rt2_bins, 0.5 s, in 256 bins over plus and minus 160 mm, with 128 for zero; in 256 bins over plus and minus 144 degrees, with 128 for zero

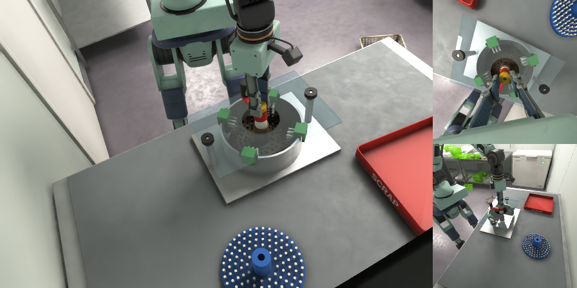R 502 147 1019, 0 0 -100, 83 -56 0, 29. Base. Camera 1020 77 1578, -60 -5 -80, 11 98 -14

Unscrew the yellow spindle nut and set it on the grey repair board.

0 128 128 128 128 128 156 219 128 128 128
